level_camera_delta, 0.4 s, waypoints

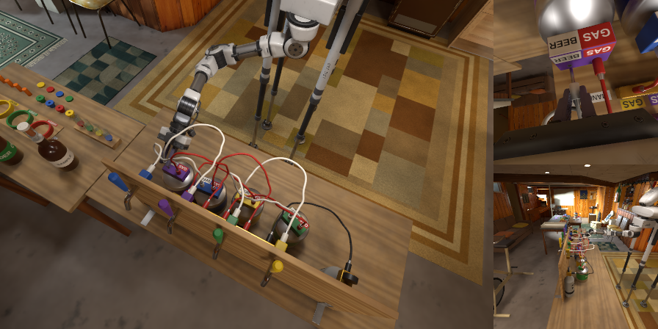R -267 834 449, -38 57 -73, 89 1 -45, 16. Base. Camera 1085, 5 88 47, 100 -5 0

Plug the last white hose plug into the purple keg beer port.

R500511500500500500484
